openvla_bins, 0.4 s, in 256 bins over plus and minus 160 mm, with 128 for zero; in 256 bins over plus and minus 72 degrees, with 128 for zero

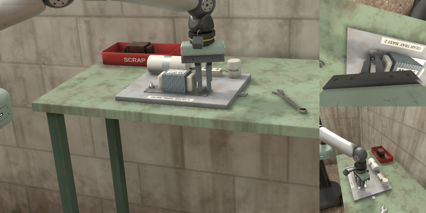R 120 -54 1406, 8 93 37, -99 3 12, 12. Camera 1388, -8 -93 -37

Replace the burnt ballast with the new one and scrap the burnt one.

128 128 128 135 212 161 0
